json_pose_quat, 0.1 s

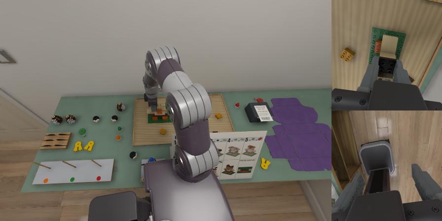R 306 -168 238, 0 0 -100, 0 -100 0, 94. L -38 585 123, 0 1 -100, 11 99 1, 31. Base. Head 81 57. Camera -49 67 868, 9 54 -84, 99 -16 0
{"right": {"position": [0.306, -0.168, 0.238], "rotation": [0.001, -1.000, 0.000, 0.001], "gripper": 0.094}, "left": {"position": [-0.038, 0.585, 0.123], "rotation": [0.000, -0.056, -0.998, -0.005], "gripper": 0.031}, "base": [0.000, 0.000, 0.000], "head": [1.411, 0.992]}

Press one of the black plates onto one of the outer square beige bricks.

{"right": {"position": [0.306, -0.167, 0.239], "rotation": [-0.001, -1.000, 0.000, 0.001]}, "left": {"position": [-0.037, 0.584, 0.120], "rotation": [0.001, -0.055, -0.998, -0.003], "gripper": 0.021}, "head": [1.409, 0.992]}
